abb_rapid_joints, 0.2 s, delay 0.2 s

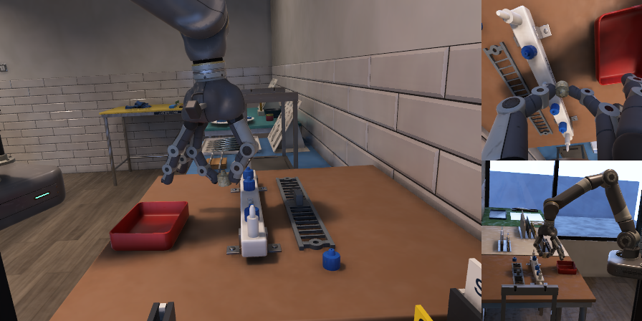R joints 18 22 47 108 -35 63 -163, 535 191 109, 5 6 -100, -100 -3 -5, 18, tips 0 -21 175, 30 107 170, 0 20 177, -30 107 170. Torso joints 706. Camera 799 -387 296, -36 90 -25, 93 35 -5
MoveAbsJ [18.2,21.9,46.7,108.0,-34.5,62.9,-162.7], vmax, fine, tool0;
g_MoveTo 18.4;
Set_thumb [0.0,-21.4,175.1];
Set_index [30.3,106.9,170.0];
Set_middle [0.0,20.3,177.0];
Set_ring [-30.3,107.0,169.6];
Set_torso [706.2];

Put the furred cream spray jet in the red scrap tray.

MoveAbsJ [27.5,11.7,49.3,120.8,-18.5,49.9,-155.5], vmax, fine, tool0;
g_MoveTo 3.9;
Set_thumb [0.0,7.2,160.9];
Set_index [30.3,106.7,169.8];
Set_middle [0.0,-21.4,153.3];
Set_ring [-30.3,106.6,169.8];
